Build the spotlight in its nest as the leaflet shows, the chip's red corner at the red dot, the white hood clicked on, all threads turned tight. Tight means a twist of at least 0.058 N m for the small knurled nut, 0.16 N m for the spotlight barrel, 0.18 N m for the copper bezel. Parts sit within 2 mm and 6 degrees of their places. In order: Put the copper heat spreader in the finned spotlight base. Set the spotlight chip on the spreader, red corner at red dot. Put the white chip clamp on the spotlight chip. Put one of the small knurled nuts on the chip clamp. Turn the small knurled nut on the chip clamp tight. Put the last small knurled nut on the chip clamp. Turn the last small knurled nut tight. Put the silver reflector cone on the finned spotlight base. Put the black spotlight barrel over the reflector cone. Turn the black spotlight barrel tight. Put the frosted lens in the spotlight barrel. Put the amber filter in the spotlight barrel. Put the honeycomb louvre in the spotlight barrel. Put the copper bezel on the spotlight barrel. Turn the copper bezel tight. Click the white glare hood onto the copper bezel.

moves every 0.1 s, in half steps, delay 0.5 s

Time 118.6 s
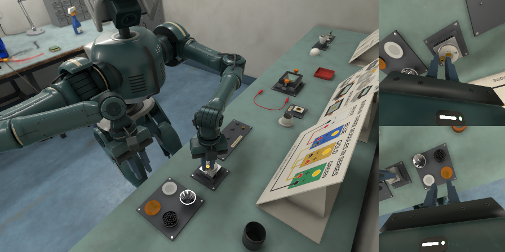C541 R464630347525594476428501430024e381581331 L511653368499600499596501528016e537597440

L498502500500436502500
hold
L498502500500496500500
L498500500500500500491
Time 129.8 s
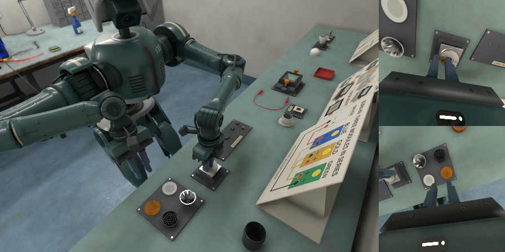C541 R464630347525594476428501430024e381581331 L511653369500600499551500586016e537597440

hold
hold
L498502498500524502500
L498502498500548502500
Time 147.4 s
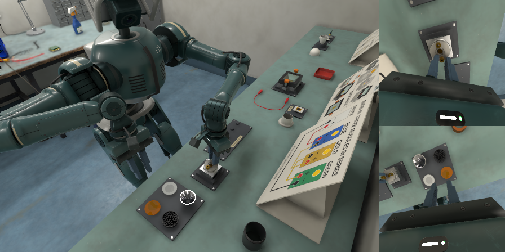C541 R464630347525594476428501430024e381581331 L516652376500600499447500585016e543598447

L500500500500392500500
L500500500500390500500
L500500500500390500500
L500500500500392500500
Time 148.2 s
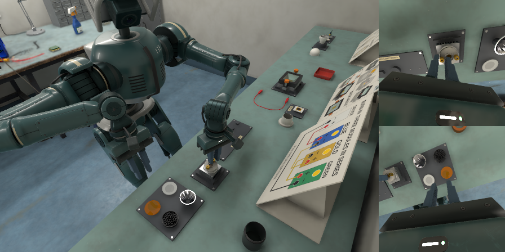C541 R464630347525594476428501430024e381581331 L516652376499600500421499439016e542601447

L500500500502406500491
L500500500502482500500
L500500500500566500500
L500500500498604500500
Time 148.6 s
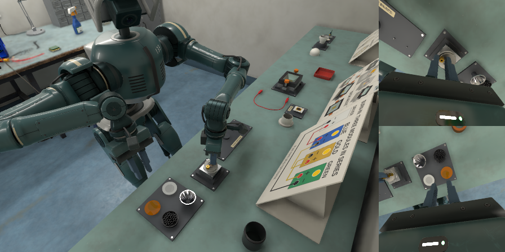C541 R464630347525594476428501430024e381581331 L516652376500600499491499400016e542602447

L500500500500610500500
L500502500500610500500
L500502500500610500500
L500502500500610500500
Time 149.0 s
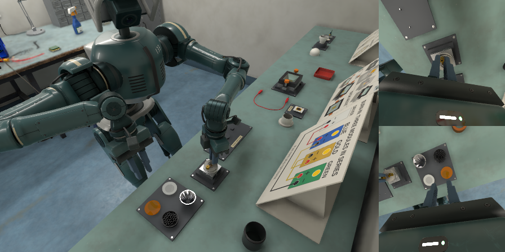C541 R464630347525594476428501430024e381581331 L516652376500600500526500403010e542603447

L500502500500610500500
L500502500500610500500
L500502500498610500500
L502502500498610500500
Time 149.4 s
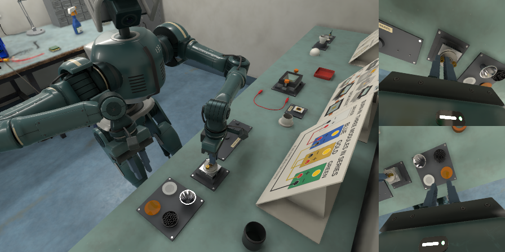C541 R464630347525594476428501430024e381581331 L516652376499600500447499416010e542601447

L502502500500608500500
L502502500500608500500
L500502500500610500500
L502502500500610500500
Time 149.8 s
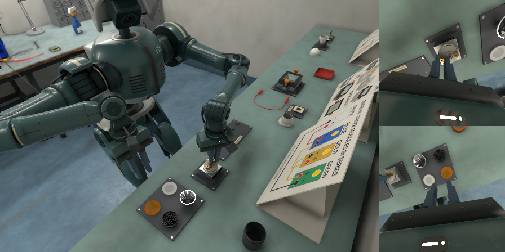C541 R464630347525594476428501430024e381581331 L516652376500600500401500483010e542600447

L502502500500610498500
L502502500500610498500
L502502500500610500500
L502502500500610500500
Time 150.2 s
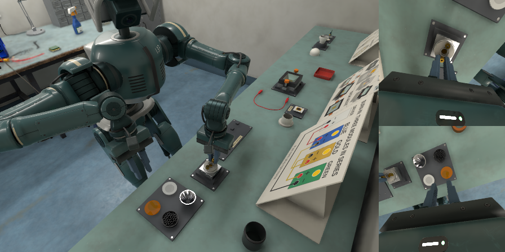C541 R464630347525594476428501430024e381581331 L516652376500600499421500561010e543599447

L502502500500610500500
L500502500500610500500
L500502500500610500500
L500502500498610500500
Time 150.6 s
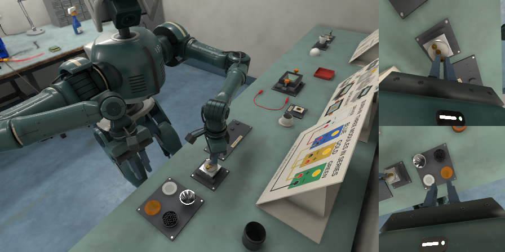C541 R464630347525594476428501430024e381581331 L516652376500600499492501600010e543597447

L500502500498602500500
L500502500500562500500
L500502500500522500500
hold
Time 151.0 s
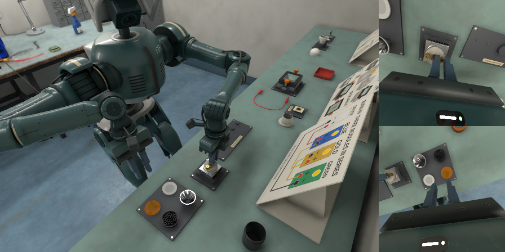C541 R464630347525594476428501430024e381581331 L516652376500600499568501573010e543597447

hold
L500502500502456500510
L500502500502414500506
L500502498500400500500
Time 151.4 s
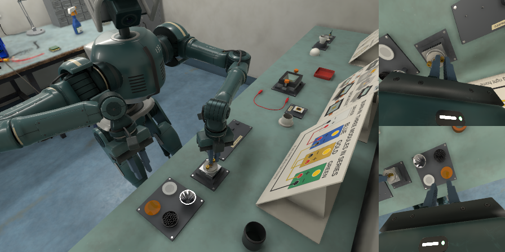C541 R464630347525594476428501430024e381581331 L516652376499600499597501523010e543596447

L500500498500398500500
L500498500500398500500e498510498
L500498500500398500500
L500500500500400500500
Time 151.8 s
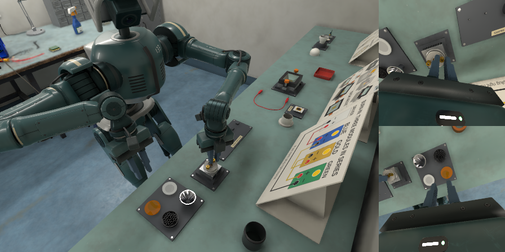C541 R464630347525594476428501430024e381581331 L516652376500600499590501543016e543596447

L500500500500400500500
L500500500500398500500
L500500500500398500500
L500500500500400500500
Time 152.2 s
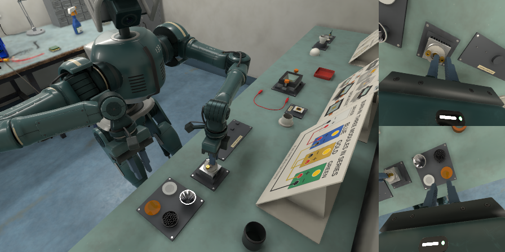C541 R464630347525594476428501430024e381581331 L516652376500600499535501594016e543598447

L500500500500400500500
L500500500500398500500
L500500500500398500500
L500500500500400500500
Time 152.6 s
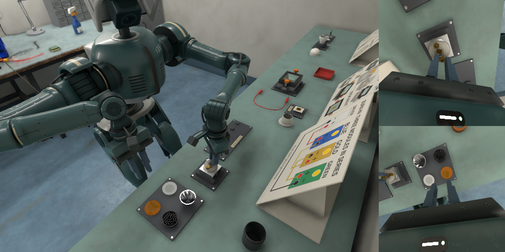C541 R464630347525594476428501430024e381581331 L517652376500600499460501592016e543599447

L500500500500400500500
L500500500500398500500
L500500500500398502500
L500500500500400502500
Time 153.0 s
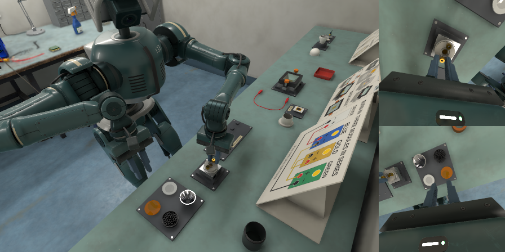C541 R464630347525594476428501430024e381581331 L517652376500600500407500538016e542599447

L500500500502400500500
L500500500502400500500
L500500500500398500500
L500500500500398500500
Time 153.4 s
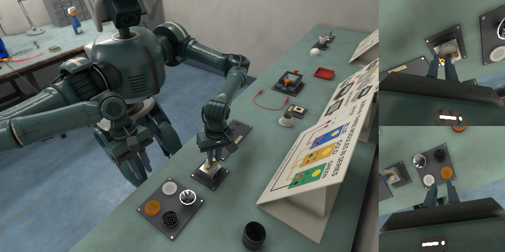C541 R464630347525594476428501430024e381581331 L517652376500600500407500463016e542601447

L500500500500400500500
L500500500500400500500
L500500500500414500491
L500500500500486500500
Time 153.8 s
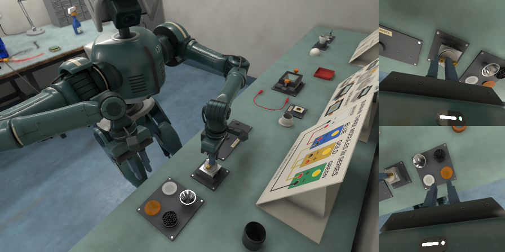C541 R464630347525594476428501430024e381581331 L516652376499600500459499409016e542602447

L500500500500566500500
L500500500500604500500
L500500500500610500500
L500500500500610500500
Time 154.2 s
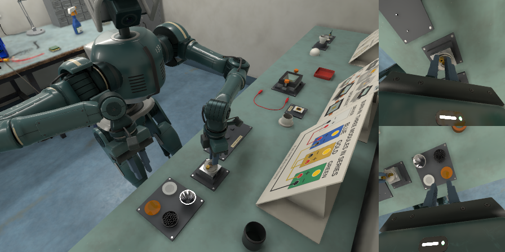C541 R464630347525594476428501430024e381581331 L517652376499600499532499405015e542603448

L500500500500610500500
L500500500500610498500
L500500500498608500500
L500500500498608500500
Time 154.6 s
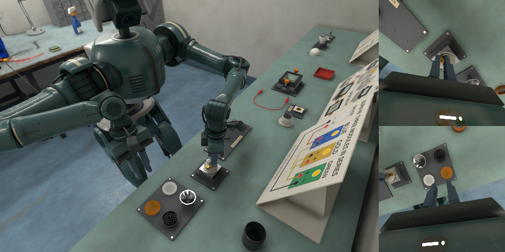C541 R464630347525594476428501430024e381581331 L516652376499600499486499401010e542603447

L500502500500610500500
L500502500500610500500
L502500500500610500500
L502500500500610500500
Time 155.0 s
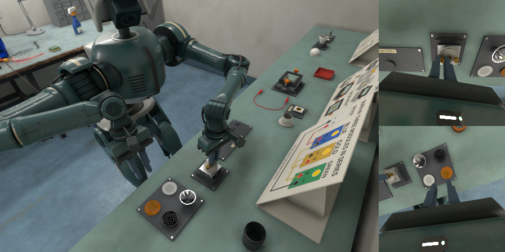C541 R464630347525594476428501430024e381581331 L516652376500600500417500444010e542601447

L502502500500608500500
L502502500498608500500
L502502500498610500500
L502500500500610500500
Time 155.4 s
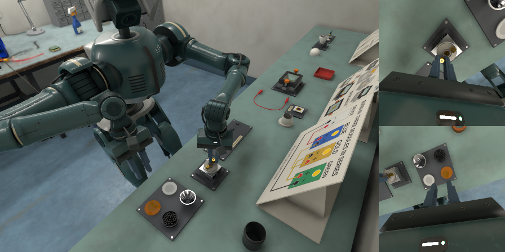C541 R464630347525594476428501430024e381581331 L516652376500600500403500523010e542599447

L502500500500610498500
L502502500498610498500
L502500498500610500500
L502500498500608500500
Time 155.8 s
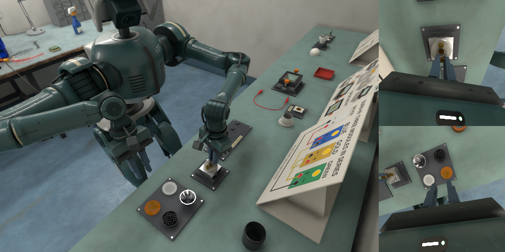C541 R464630347525594476428501430024e381581331 L516652376500600499451500587010e543598447

L502502500500608500500
L500502500500610500500
L500502498498602498500
L500502498498564500500
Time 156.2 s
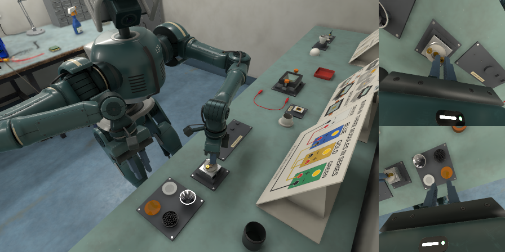C541 R464630347525594476428501430024e381581331 L516652376500600499532501595010e543597447

L502502498500522500500
hold
hold
L500500500500500500500
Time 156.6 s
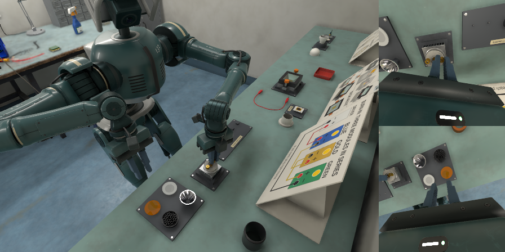C541 R464630347525594476428501430024e381581331 L516652376500600499591501541010e543597447

hold
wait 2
L500500498500452500506
L500500498500406498500
L500502500500392500500
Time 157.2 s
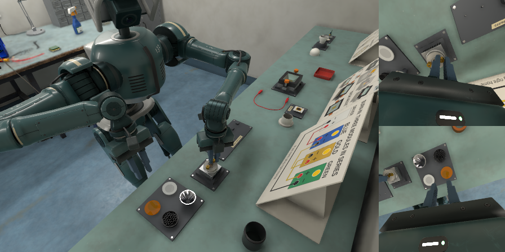C541 R464630347525594476428501430024e381581331 L516652376499600499597501522010e543596447

L500500500500392500500
L500500500500390500500
L500500500500390500500
L500500502500392500500
L500500500500392500500
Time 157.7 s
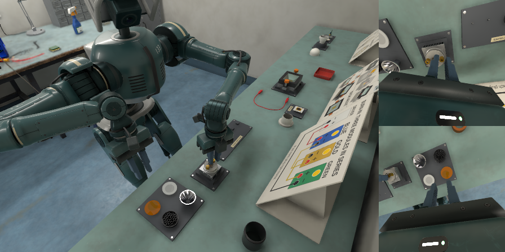C541 R464630347525594476428501430024e381581331 L517652375500600499584500555016e543596447

L500500500500390502500
L500500500500390502500
L500500500500390500500
L500500500500390500500
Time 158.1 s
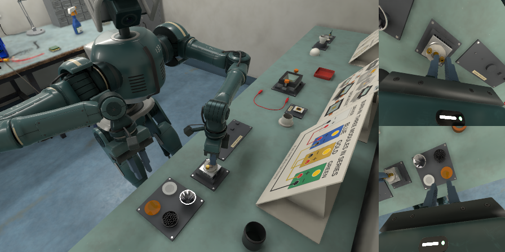C541 R464630347525594476428501430024e381581331 L517653376500600499516501599016e543597447

L500500500502392500500
L500500500502392500500
L498500500500390500500
L500500500500390500500
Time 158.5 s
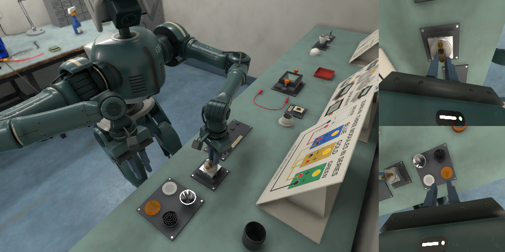C541 R464630347525594476428501430024e381581331 L517653376500600499438500579016e543598447

L502500500500390500500
L500500500500390500500
L500500500500390500500
L500500500502392500500
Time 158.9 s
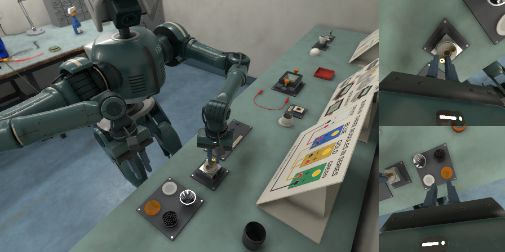C541 R464630347525594476428501430024e381581331 L516652376499600500400499508016e542599447

L500500500502392500500
L500500500500390500500
L500498500500390500500
L500500500500406500491
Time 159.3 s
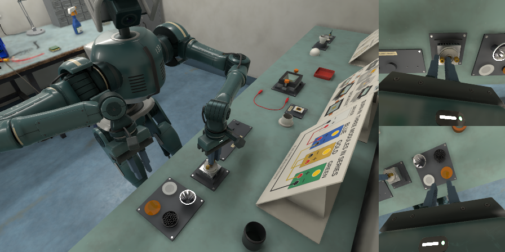C541 R464630347525594476428501430024e381581331 L516652376499600499428499431016e543600447

L498500500500484500500
L500500500500566500500
L500500500500602500500
L500500500500608500500
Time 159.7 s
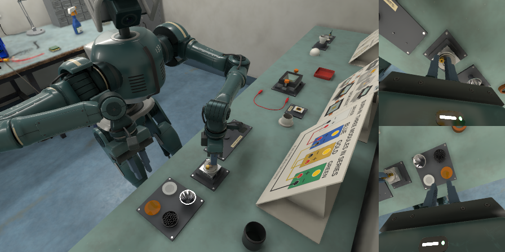C541 R464630347525594476428501430024e381581331 L517652376499600499502499400016e542601447

L500502500500610500500
L500502500500610500500
L500502500500610500500
L500502500498610500500
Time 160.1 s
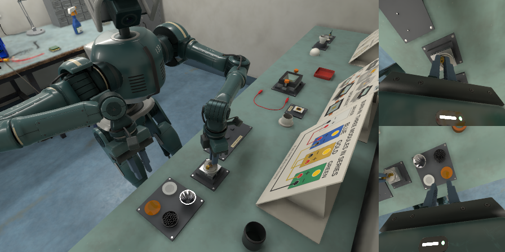C541 R464630347525594476428501430024e381581331 L517652376499600499517499401010e542601447

L500502500498610500500
L500502500500610500500
L500502500500608500500
L502502500500608500500
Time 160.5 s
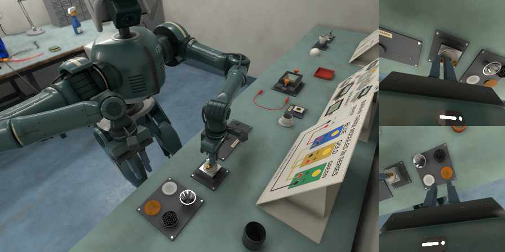C541 R464630347525594476428501430024e381581331 L516652376499600500439499421010e542599447

L502502500500610500500
L502502500500610500500
L502502500498610500500
L502502500498610500500
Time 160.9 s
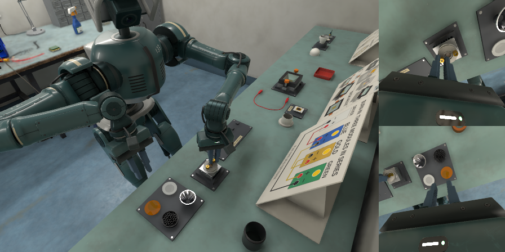C541 R464630347525594476428501430024e381581331 L516652376500600500400500493010e542598447

L502502500500608500500
L502502500500608498500
L502502500500610498500
L502502498500610500500
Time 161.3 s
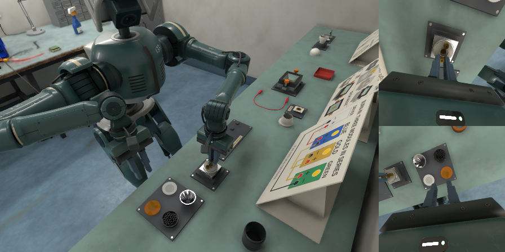C541 R464630347525594476428501430024e381581331 L516652376500600500427500569010e542597447

L502502498500610500500
L502502498498610500500
L502502498498610500500
L502502498498602500500
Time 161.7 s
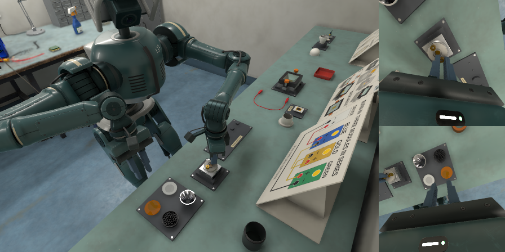C541 R464630347525594476428501430024e381581331 L516652376500600500501500600010e543597447

L502502498500562500500
L500502498500522498500
hold
hold
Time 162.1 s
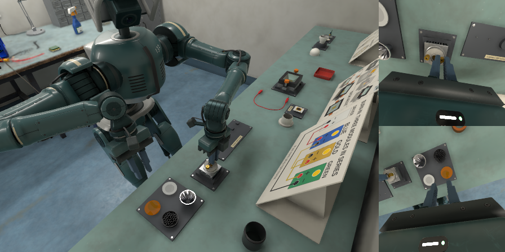C541 R464630347525594476428501430024e381581331 L516652376500600499575501566010e543596447

L500500500500500500500
hold
hold
hold
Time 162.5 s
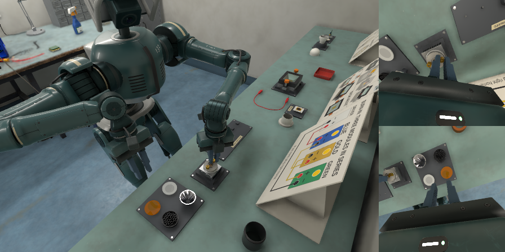C541 R464630347525594476428501430024e381581331 L516652376500600500597500523010e543596447

L500500498500452500506
L500502498500406500500
L500502498498392500500
L500500500498390500500
L500500500500390500500
L500500500502390500500
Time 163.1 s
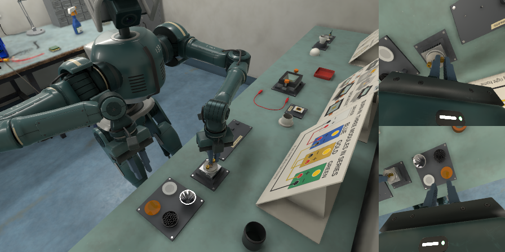C541 R464630347525594476428501430024e381581331 L516652376500600500596500527010e543596447

L500500500500390500500
L500500500500392500500
L500500500500392502500
L500500500500390502500
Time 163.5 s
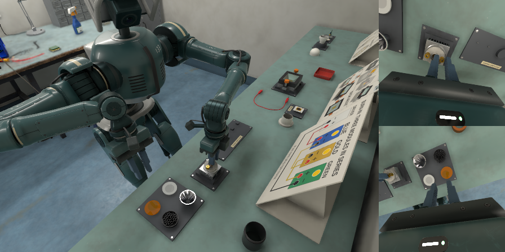C541 R464630347525594476428501430024e381581331 L516653376500600499546501589016e543596447

L500500500500390500500
L500500500500390498500
L500500500500390500500
L500500500500392500500
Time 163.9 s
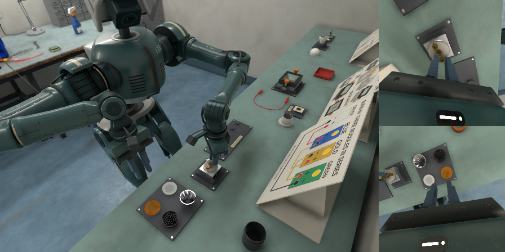C541 R464630347525594476428501430024e381581331 L516653376500600500466500594016e542597447

L500500500500392500500
L500498500500390500500
L500500502500390500500
L500500500502390500500
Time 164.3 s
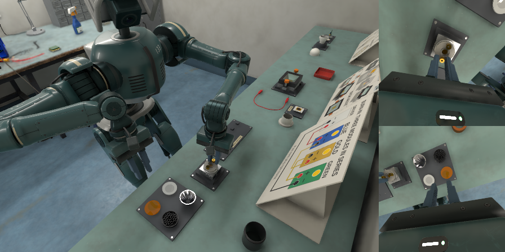C541 R464630347525594476428501430024e381581331 L516653376500600500407500537016e543597447

L500500500502392500500
L500500500500392500500
L500500500500390500500
L500500500500390500500
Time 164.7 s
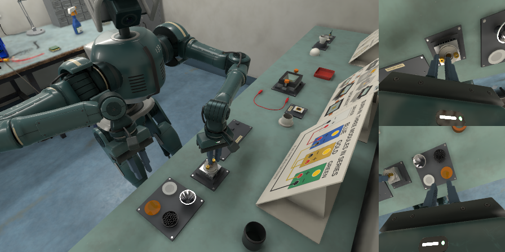C541 R464630347525594476428501430024e381581331 L516652376500600499410500457016e543598447

L500500500500390500500
L500500500500406500491
L500500500500484500500
L500500500500566500500
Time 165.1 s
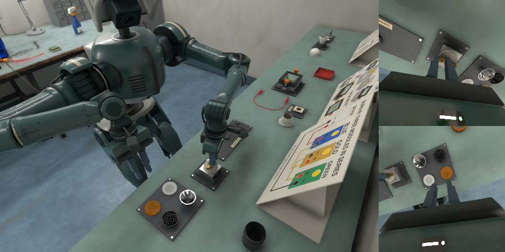C541 R464630347525594476428501430024e381581331 L517652376500600500471499404016e543599447

L500500500500602500500
L500500500500608500500
L500500500500610500500
L500502500500610500500
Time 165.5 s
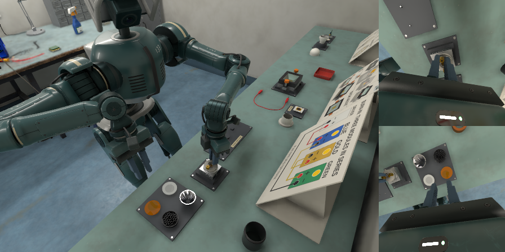C541 R464630347525594476428501430024e381581331 L516652376500600499539499408010e543600447

L500502500498610500500
L500502500498610500500
L500502500500610500500
L500502500500610500500
